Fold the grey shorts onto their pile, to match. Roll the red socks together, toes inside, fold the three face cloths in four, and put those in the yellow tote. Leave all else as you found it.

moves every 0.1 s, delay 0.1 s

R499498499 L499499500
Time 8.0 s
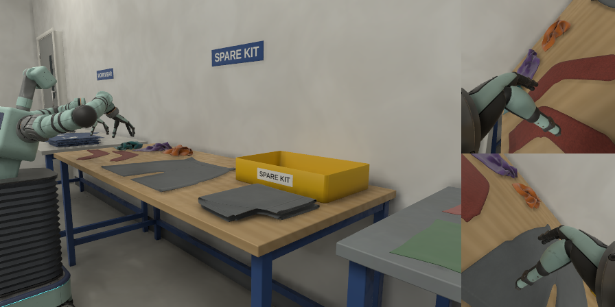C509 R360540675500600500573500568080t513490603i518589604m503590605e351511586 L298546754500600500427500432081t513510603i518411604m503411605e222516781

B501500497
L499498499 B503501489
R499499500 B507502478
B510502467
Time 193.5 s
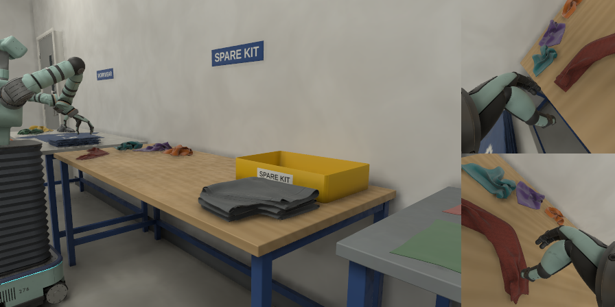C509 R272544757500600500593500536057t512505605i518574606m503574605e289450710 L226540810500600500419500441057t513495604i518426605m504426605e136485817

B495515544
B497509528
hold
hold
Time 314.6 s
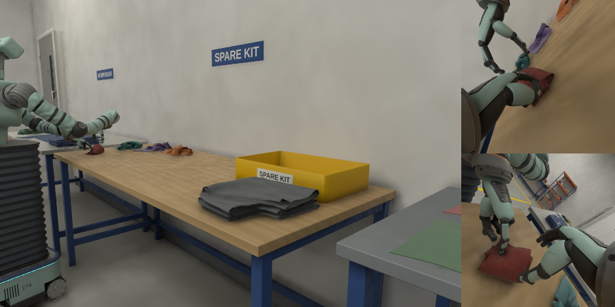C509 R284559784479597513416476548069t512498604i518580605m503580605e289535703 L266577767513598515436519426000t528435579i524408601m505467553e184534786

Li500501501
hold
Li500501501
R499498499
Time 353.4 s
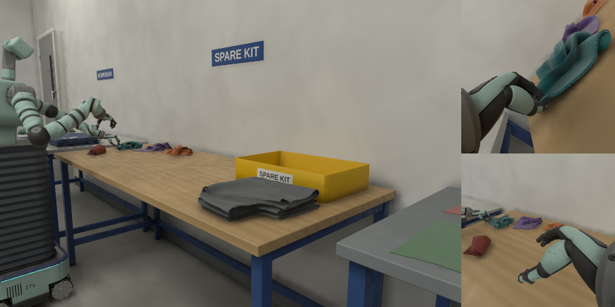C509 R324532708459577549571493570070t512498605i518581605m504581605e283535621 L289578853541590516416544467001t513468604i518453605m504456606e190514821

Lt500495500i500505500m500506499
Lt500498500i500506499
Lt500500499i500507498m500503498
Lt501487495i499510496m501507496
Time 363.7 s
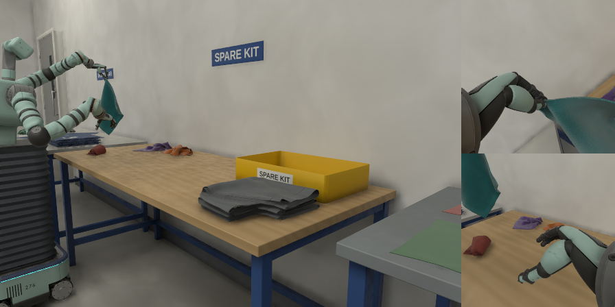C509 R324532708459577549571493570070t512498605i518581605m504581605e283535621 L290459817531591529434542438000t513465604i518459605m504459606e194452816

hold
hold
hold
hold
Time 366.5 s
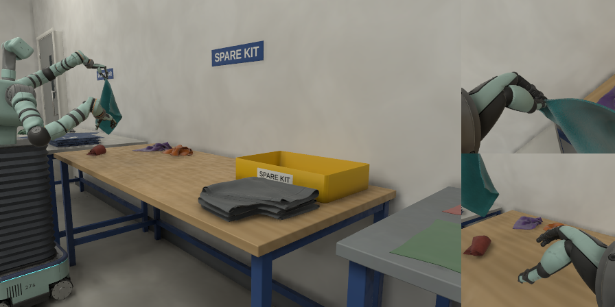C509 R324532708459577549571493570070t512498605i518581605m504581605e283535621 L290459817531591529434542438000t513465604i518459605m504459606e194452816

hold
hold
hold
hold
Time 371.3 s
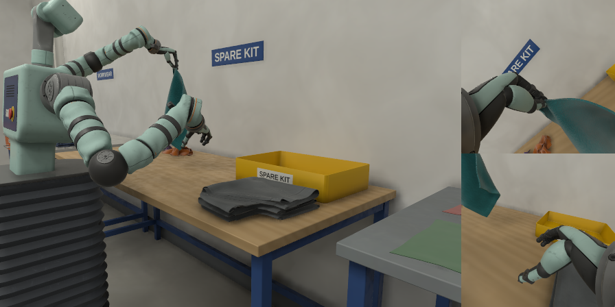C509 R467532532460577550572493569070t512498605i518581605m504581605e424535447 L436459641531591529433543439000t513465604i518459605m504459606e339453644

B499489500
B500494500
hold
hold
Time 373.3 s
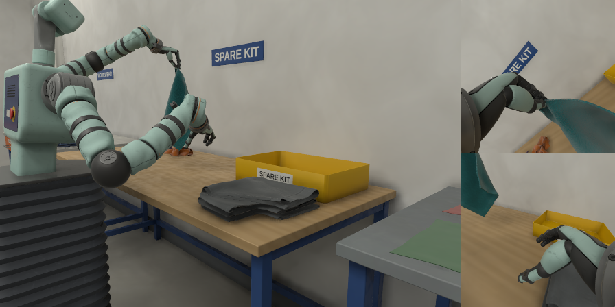C509 R470532530460577550572493569070t512498605i518581605m504581605e428535443 L438459638531591529433542439000t513465604i518459605m504459606e342453640

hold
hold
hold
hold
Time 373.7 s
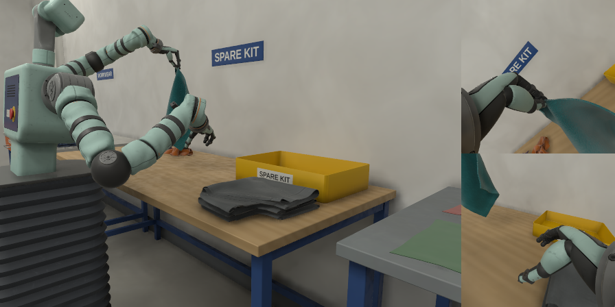C509 R470532530460577550572493569070t512498605i518581605m504581605e428535443 L438459638531591529433542439000t513465604i518459605m504459606e342453640

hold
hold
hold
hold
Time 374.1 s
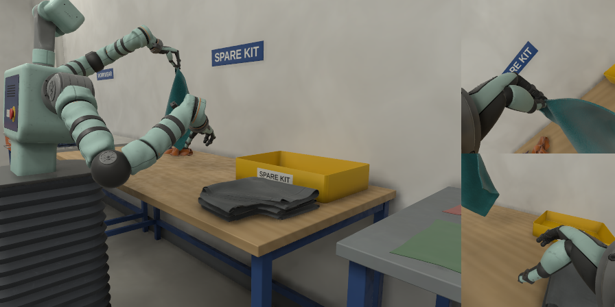C509 R470532530460577550572493569070t512498605i518581605m504581605e428535443 L438459638531591529433542439000t513465604i518459605m504459606e342453640

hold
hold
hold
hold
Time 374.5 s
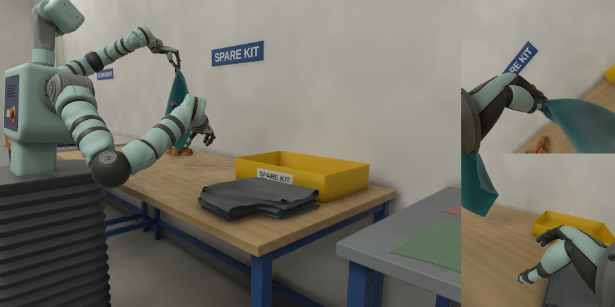C509 R470532530460577550572493569070t512498605i518581605m504581605e428535443 L438459638531591529433542439000t513465604i518459605m504459606e343453640

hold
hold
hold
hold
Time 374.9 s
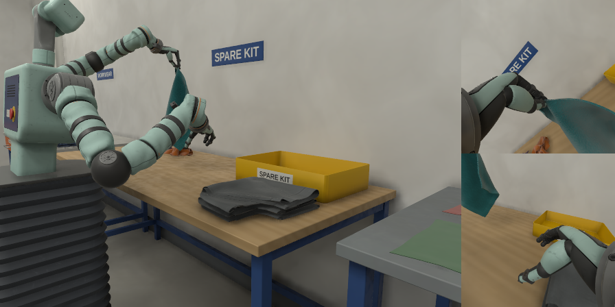C509 R470532530460577550572493569070t512498605i518581605m504581605e428535443 L438459638531591529433542439000t513465604i518459605m504459606e343453640

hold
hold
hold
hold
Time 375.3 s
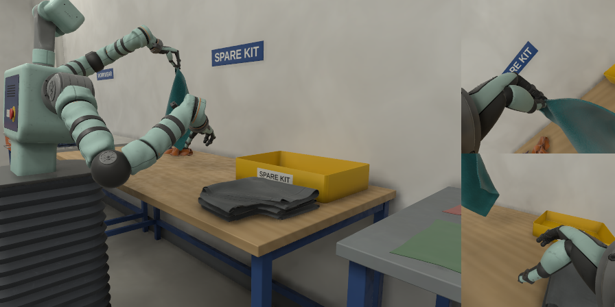C509 R470532530460577550572493569070t512498605i518581605m504581605e428535443 L438459638531591529433542439000t513465604i518459605m504459606e342453640

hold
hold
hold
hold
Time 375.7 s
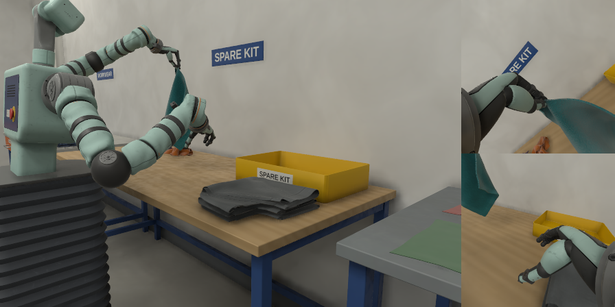C509 R470532530460577550572493569070t512498605i518581605m504581605e428535443 L438459638531591529433542439000t513465604i518459605m504459606e343453640

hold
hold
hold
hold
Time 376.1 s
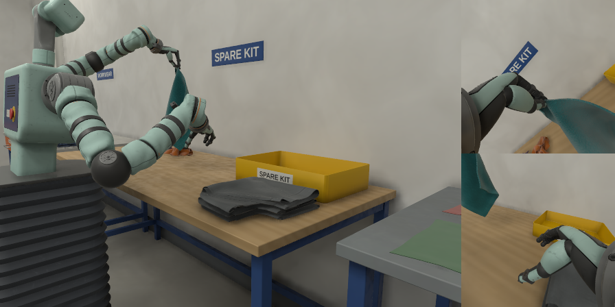C509 R470532530460577550572493569070t512498605i518581605m504581605e428535443 L438459638531591529433542439000t513465604i518459605m504459606e342453640

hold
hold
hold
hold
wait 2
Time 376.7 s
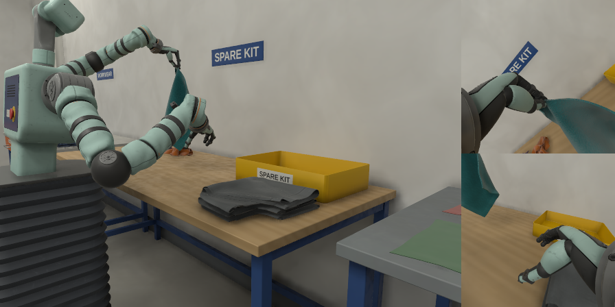C509 R470532530460577550572493569070t512498605i518581605m504581605e428535443 L438459638531591529433542439000t513465604i518459605m504459606e342453640

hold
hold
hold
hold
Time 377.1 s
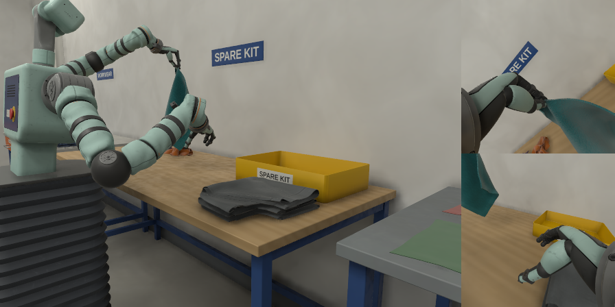C509 R470532530460577550572493569070t512498605i518581605m504581605e428535443 L438459638531591529433542439000t513465604i518459605m504459606e342453640

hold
R497497506502501501500t500501500i500497500m500498500 L497499500500498500500
R496496512504503502500t500504500i500494500m500494500 L496500499500496500500
R494496518505504503500 L496501497500495500500
R493496523506505504500t500504500 L495502497500493500500
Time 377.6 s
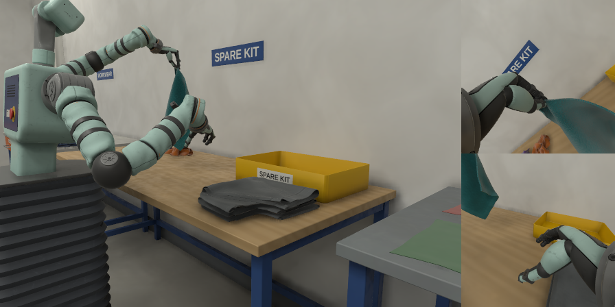C509 R469532532460575553574492567066t513499605i518578605m504579605e428537444 L438459638531591529435542437000t513465604i518459605m504459606e343452639

R493496525507506504500t500501500i500498500m500499500 L494502497500492500500
R492495526508506504500t500506500i499495500m500498500e498517520 L494502497500493500500
R492495526508506504500t500500499i500499500m500500501e497518522 L494503497500493500500
R493495526508506504500t500501499i500501500 L494502497500492500500
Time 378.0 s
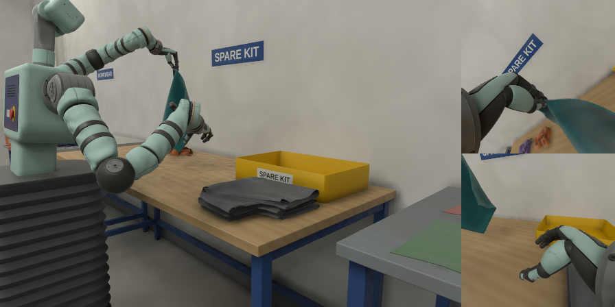C509 R467530543460566563580491560058t513503605i518573605m504575605e428542451 L436461637527591532442542430000t513465604i518459605m504459606e344450638

R493496525508506504500t500499500 L495502497500492500500
R493496525508506505500 L495502497500492500500
R492495526508506504500m500499499 L494502497500492500500
R492495526507506504500 L494501497500492500500
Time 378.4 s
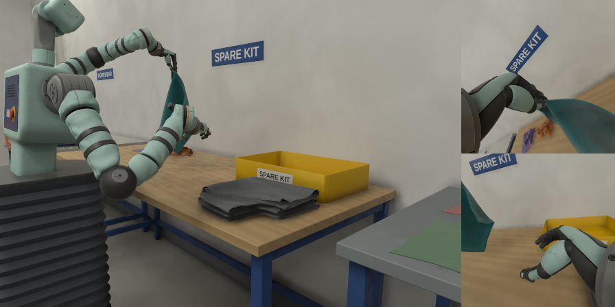C509 R465529554461557573585490552058t513504604i518574605m504575606e426548460 L434463636524591535450542425000t513465604i518459605m504460606e346448635

R492495526507506504500e490517530 L494502497500492500500
R492496525508506504500 L495502497500493500500
R492496525508506504500 L495502497500493500500
R493495526508506504500 L494502497500492500500
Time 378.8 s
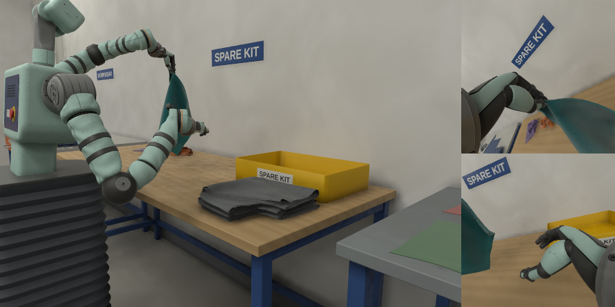C509 R462527567465544583590491542058t513504605i518574605m504574605e422555472 L432464635519591538460542419000t513464604i518459605m504460606e348445632

R493495526507506505500 L494502497500492500500
R492496526507506505500 L495502497500492500500
R492496526508507504500 L495502497500492500500
R492496526508507504500e482507528 L494502497500493500500
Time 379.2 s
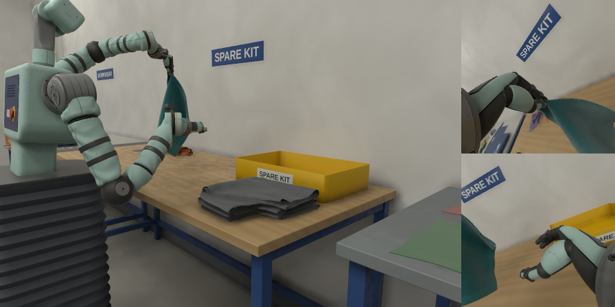C509 R459525579470532590594493533058t513504605i518574605m504574605e415560485 L431466634515591540470542415000t513464604i518459605m504460606e349442629

R492495526507506504500e488503522 L494502496500493500500
R493496525507506504500e491501520 L495502496500492500500
R493496525508506504500e490501520 L496501497500492500500
R492496524508506504500e489501521 L496502497500493500500
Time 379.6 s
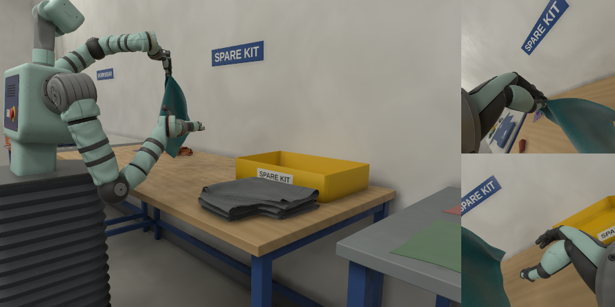C509 R456524590478519595597496524058t513504605i518574605m504574605e409562495 L429468633510591541480542412000t513464604i518459605m504460606e351439625

R494496520506505504500e491500518 L495501497500494500500
R495497515504503503500e493499513 L496500498500495500500
R496497507e496499507
R498498501e499500502
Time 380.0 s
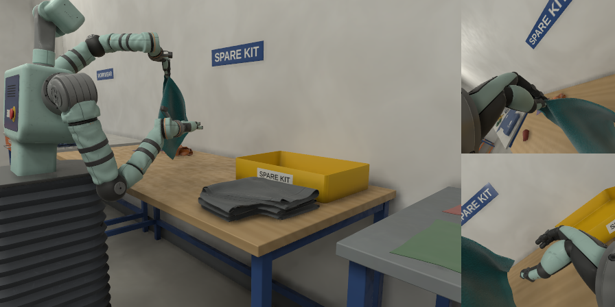C509 R454522600483509598599500517058t513504605i518574605m504574605e405562503 L427469632506591542488542410000t513464604i518459605m504460606e353437621

Re501500501 L498499499
hold
hold
hold
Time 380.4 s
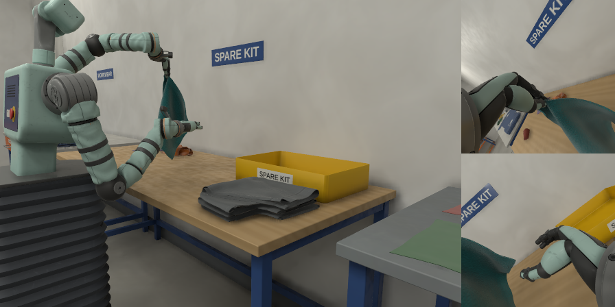C509 R454522600483509598599500517058t513504605i518574605m504574605e404562503 L427469632506591542488542410000t513464604i518459605m504460606e353437621

hold
hold
hold
hold
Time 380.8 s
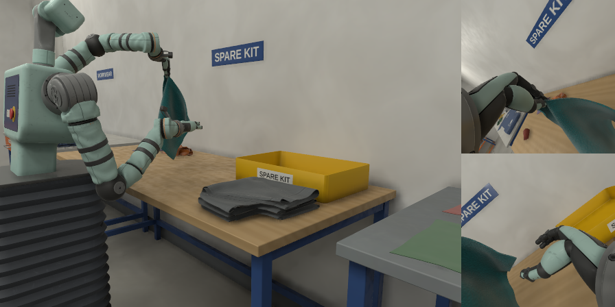C509 R454522600483509598599500517058t513504605i518574605m504574605e404562503 L427469632506591542488542410000t513464604i518459605m504460606e353437621

hold
hold
hold
hold
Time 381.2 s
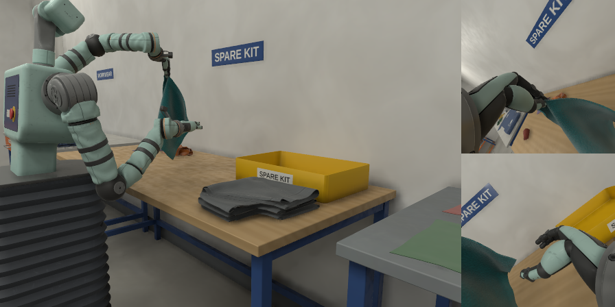C509 R454522600484509598599500517058t513504605i518574605m504574605e404562503 L427469632506591542488542410000t513464604i518459605m504460606e353437621

hold
hold
hold
hold
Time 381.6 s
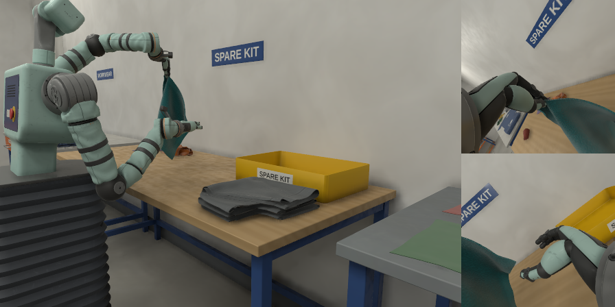C509 R454522600484509598599500517058t513504605i518574605m504574605e404562503 L427469632506591542488542410000t513464604i518459605m504460606e353437621

hold
hold
hold
hold
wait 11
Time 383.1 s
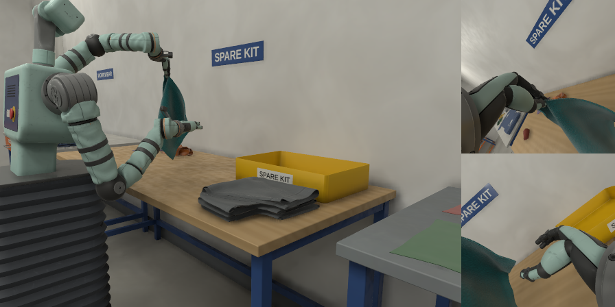C509 R454522600483509598599500517058t513504605i518574605m504574605e404562503 L427469632506591542488542410000t513464604i518459605m504460606e353437621

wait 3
R499498504e506498501
R499497509500499500500e512496502
R499497513499497499500e519494502
R498498516499496499500e523493502
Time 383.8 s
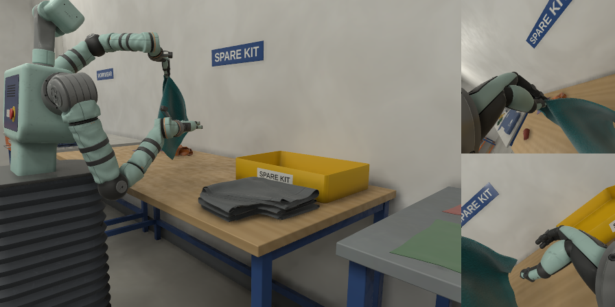C509 R454522602483509598599500517058t513504605i518574605m504574605e407562504 L427469632506591542488542410000t513464604i518459605m504460606e353437621

R498497517499496500500e525491503
R498497517499496500500e525490503 L499498499
R497498516499496500500e524489503
R497498515498497500500e519490505
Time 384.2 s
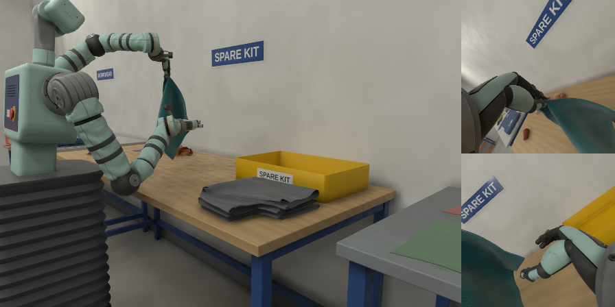C509 R453522610477511597597500523058t513504605i518574605m504574605e417558505 L427469632506591542488542410000t513464604i518459605m504460606e353437621

R497498514499498500500e514491507
R496499514e512492507
R495499513e509494507
R496499512e506495508
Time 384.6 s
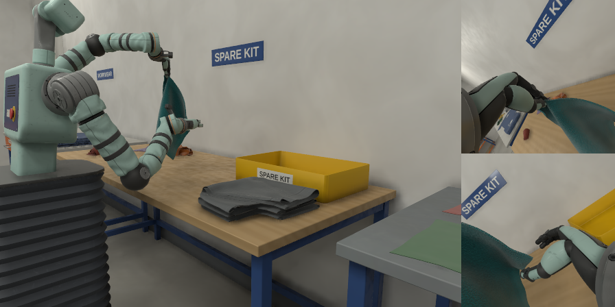C509 R452522617474512596597500526058t513504605i518574605m504574605e423554507 L427469632506591542488542410000t513464604i518459605m504460606e353437621

R495500512e504495509
R495500511e503496508
R496500508e501497507
R497500505e499498505
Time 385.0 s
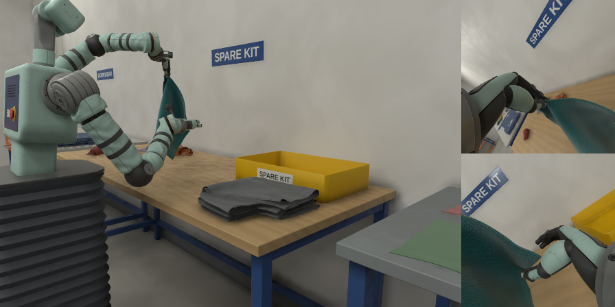C509 R451522621474512596597500526058t513504605i518574605m504574605e425553510 L427469632506591542488542410000t513464604i518459605m504460606e353437621

R498499503e500499503
Re501499502
hold
R499498499
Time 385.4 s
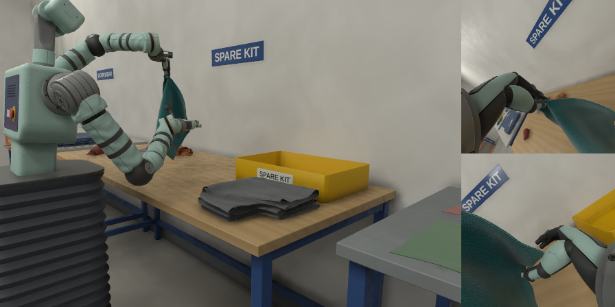C509 R450523624474512596597500526058t513504605i518574605m504574605e425552512 L427469632506591542488542410000t513464604i518459605m504460606e353437621

hold
hold
hold
R500499499
hold
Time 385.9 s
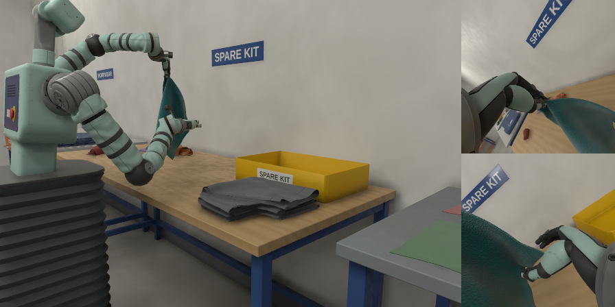C509 R450523624474512596597500526058t513504605i518574605m504574605e425552512 L427469632506591542488542410000t513464604i518459605m504460606e353437621

hold
hold
Rt500505500i500494500m500495500
hold
Ri500494500m500495500
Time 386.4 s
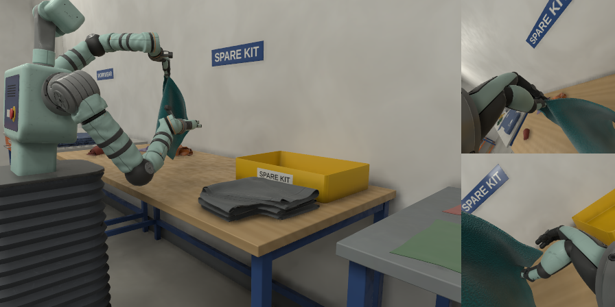C509 R450523624474512596597500526056t513505605i518573605m504573605e425552511 L427469632506591542488542410000t513464604i518459605m504460606e353437621

Rt500504500i500495500m500495500
Rt500504500i500495500m500495500
Rt500504500i500495500m500495500
Rt500504500i500495500m500496500
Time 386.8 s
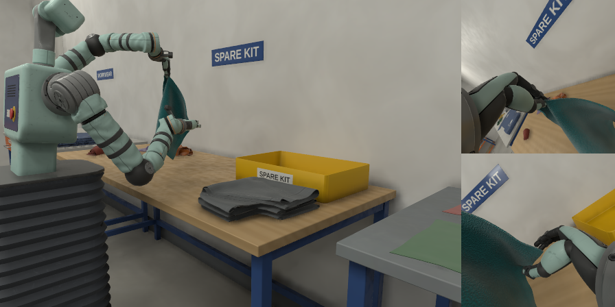C509 R450523624474512596597500526045t513510605i518566605m504568605e425552511 L427469632506591542488542410000t513464604i518459605m504460606e353437621

Rt500504500i500496500m500496500
Rt500504500i500496500m500496500
R499498499t500504500i500496500m500496500
Rt500505500i500496500m500496500
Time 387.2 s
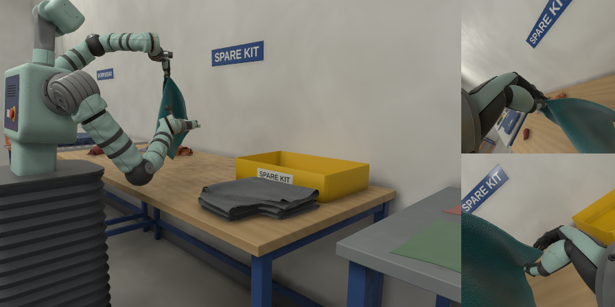C509 R450523624474512596597500526034t513515605i518560605m504562605e425552511 L427469632506591542488542410000t513464604i518459605m504460606e353437621

Rt500505500i500496500m500496500
Rt500505500i500496500m500496500
Rt500505500i500496500m500496500
Rt500505500i500496500m500496500
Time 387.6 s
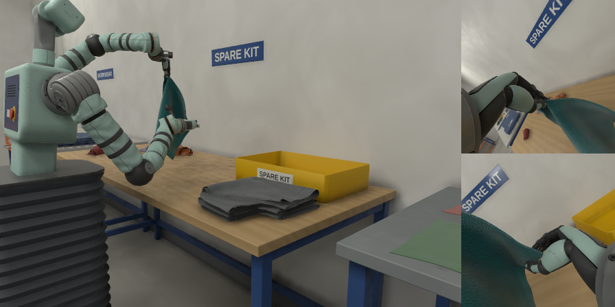C509 R450523624474512596597500526023t513520605i518555605m504557605e425552511 L427469632506591542488542410000t513464604i518459605m504460606e353437621

Rt500505500i500496500m500496500
Rt500505500i500496500m500496500
Rt500505500i500496500m500496500
Rt500505500i500495500m500496500
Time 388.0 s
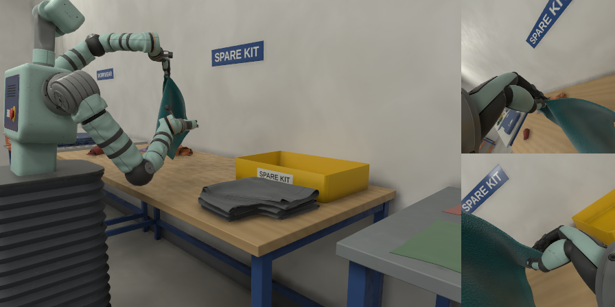C509 R450523624474512596597500526013t513526605i518551605m504552605e425552511 L427469632506591542488542410000t513464604i518459605m504460606e353437621

Rt499505500i500495500m500496500
Rt499505500i500495500m500496500
Rt500505500i500495500m500496500
Rt500506499i500494499m500495500
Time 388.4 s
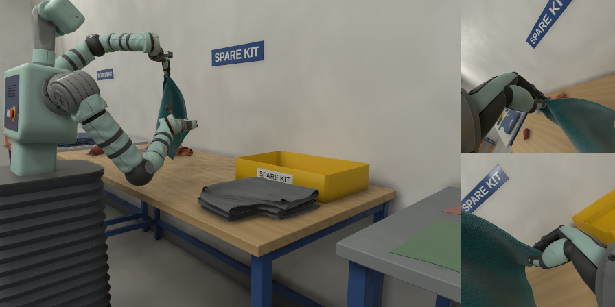C509 R450523624474512596597500526004t513530605i518546606m504548605e425552511 L427469632506591542488542410000t513464604i518459605m504460606e353437621

Rt500508499i500493498m500495500
Rt500505499i499497499m500495500
Ri499497499m500494499
Rt500511497i499493498m500497498
